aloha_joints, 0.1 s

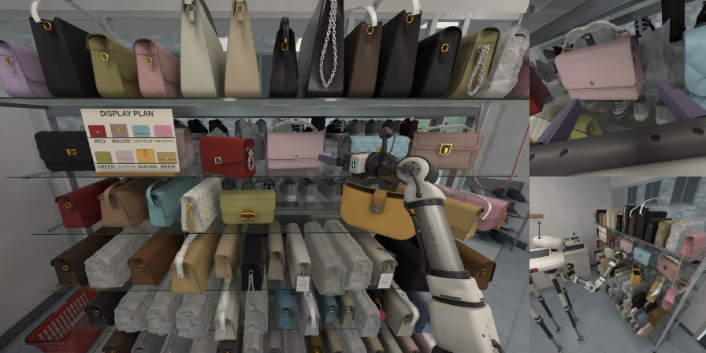R joints 63 81 -33 82 -82 58 -20, 844 -234 1389, 87 49 0, 49 -87 -1, 110. Torso joints 661. Base. Head 0 17. Camera 264 0 1498, 96 0 -30, 0 -100 0
[1.106, 1.409, -0.579, 1.434, -1.425, 1.014, -0.349, 1.00, 0.661, 0.000, 0.000, 0.000, -0.001, 0.299]

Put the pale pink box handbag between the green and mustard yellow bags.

[1.069, 1.424, -0.599, 1.406, -1.449, 0.980, -0.346, 1.00, 0.661, 0.000, 0.000, 0.000, 0.000, 0.299]
